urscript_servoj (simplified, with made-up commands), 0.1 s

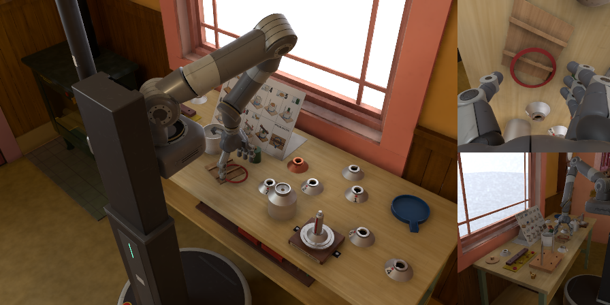R joints 38 61 35 138 -123 38 83, 363 0 56, 0 0 -100, 100 8 0, 124, tips 0 -75 176, 30 72 178, 0 72 178, -30 72 178. Torso joints 886. Base. Camera -563 -915 1219, 54 55 -64, 68 -73 -5
servoj([0.6677, 1.0623, 0.6050, 2.4140, -2.1531, 0.6642, 1.4510])
rq_move(48)
set_thumb([0.000, -0.075, 0.176])
set_index([0.030, 0.072, 0.178])
set_middle([0.000, 0.072, 0.178])
set_ring([-0.030, 0.072, 0.178])
set_torso([0.886])
set_base([0.000, 0.000, 0.0000])

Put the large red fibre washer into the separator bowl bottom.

servoj([0.6670, 1.0858, 0.5990, 2.4057, -2.1818, 0.6753, 1.4725])
rq_move(47)
set_middle([0.000, 0.073, 0.178])
set_ring([-0.030, 0.073, 0.178])
